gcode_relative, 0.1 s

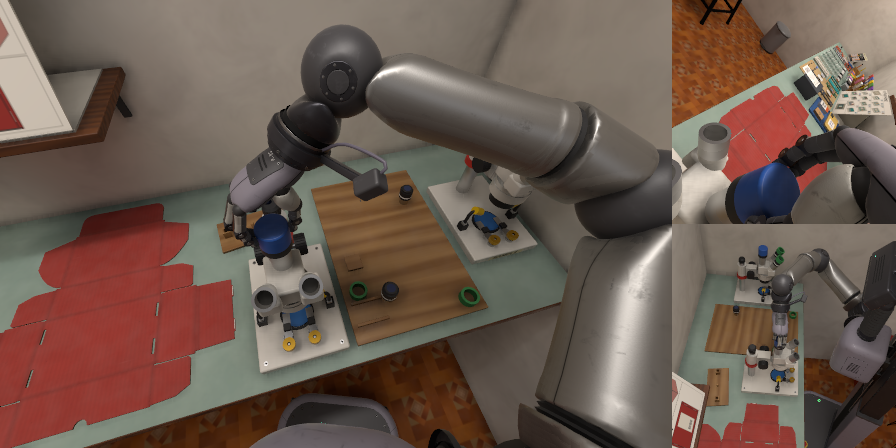R 321 105 291, 2 0 -100, -41 91 -1, 37, tips 12 13 105, 20 63 105, 5 63 105, -9 36 47. Base. Camera 124 5 588, 59 5 -81, 8 -100 0

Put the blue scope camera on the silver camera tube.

G91 G1 X0.0 Y0.0 Z0.0 A0.0 B0.0 C0.0 S22.2
